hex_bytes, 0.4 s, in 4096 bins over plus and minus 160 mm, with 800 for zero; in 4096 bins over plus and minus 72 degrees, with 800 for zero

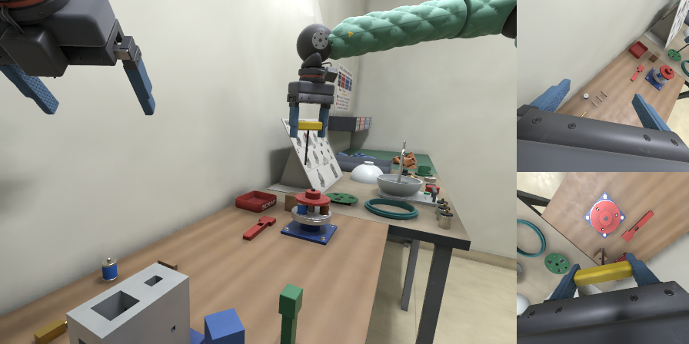R 128 46 690, -1 100 1, -87 0 -49, 79. L -199 -5 345, -2 67 74, 100 -3 6, 110. Camera 283, 1 22 98, 100 -4 0

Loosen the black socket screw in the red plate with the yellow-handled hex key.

AA38E684880A7FC94D5EA7FD7FE7FC800800800000
